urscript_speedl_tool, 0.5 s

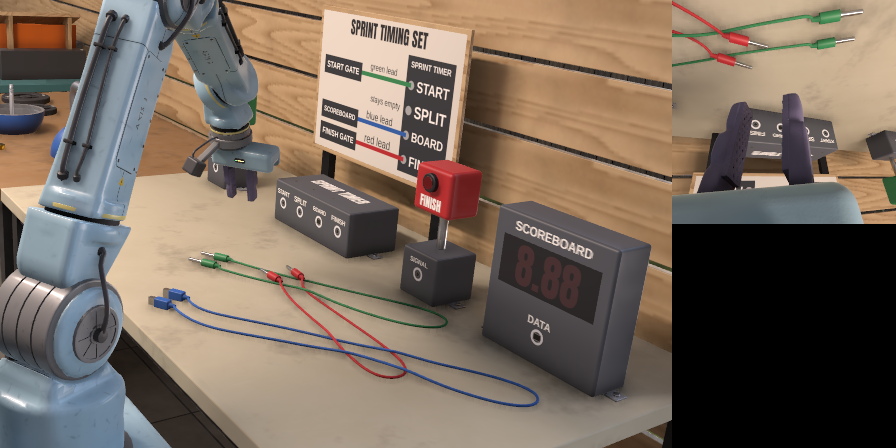R -138 389 1367, 8 97 25, -94 -1 34, 26. Base. Camera 552, 2 30 95, 100 -8 0

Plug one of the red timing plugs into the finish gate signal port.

speedl(in_tool([0.016, -0.084, 0.102, -0.28, -0.19, -0.86]), a=5)
rq_move(164)
set_base([0.000, 0.000, 0.000])
